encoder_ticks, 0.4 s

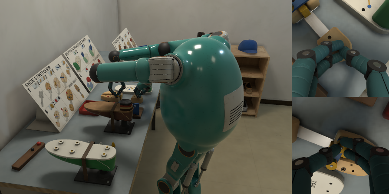R joints 82 8 -65 56 71 -89 7, 490 77 57, -1 0 -100, 58 81 0, 1, tips 0 -8 142, 12 8 145, -12 13 145. L joints 78 34 -90 126 -148 84 9, 376 -1 61, 55 -17 -82, -29 -96 0, 0, tips 0 6 145, 12 -3 146, -12 -2 145. Torso joints 488. Base. Camera -641 1038 834, 60 -64 -48, -73 -68 0
2979,2139,1314,2688,2853,1036,2130,1,0,-8,142,12,8,145,-12,13,145,2939,2434,1021,3484,361,3003,2149,0,0,6,145,12,-3,146,-12,-2,145,488,0,0,2048

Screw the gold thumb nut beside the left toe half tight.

2978,2141,1312,2690,2851,1037,2131,35,0,-30,146,12,24,146,-12,24,147,2939,2433,1020,3484,360,3003,2149,0,0,3,144,12,-1,145,-12,-1,145,487,0,0,2048
